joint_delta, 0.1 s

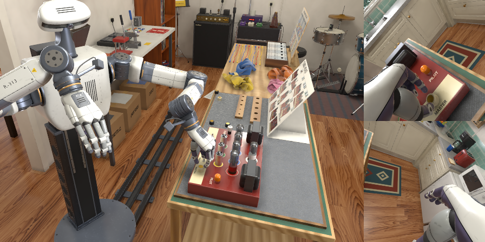R joints 106 45 -71 111 77 -98 62, 524 -167 336, 0 0 -100, 100 0 0, 96, tips 15 -12 123, 21 106 124, 4 106 125, -13 107 122, -28 104 102. L joints 73 45 -72 107 46 -85 69, 598 193 103, 0 0 -100, -98 -19 0, 12, tips 15 -28 125, 15 -65 126, 7 -44 74, -10 -40 66, -22 -39 60. Torso joints 702. Base. Camera 1146 -461 788, -61 61 -51, 70 71 2

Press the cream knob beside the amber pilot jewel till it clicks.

L500500500500500500500494t500496500i501506500m500500500r500500500l500500500 B500500500
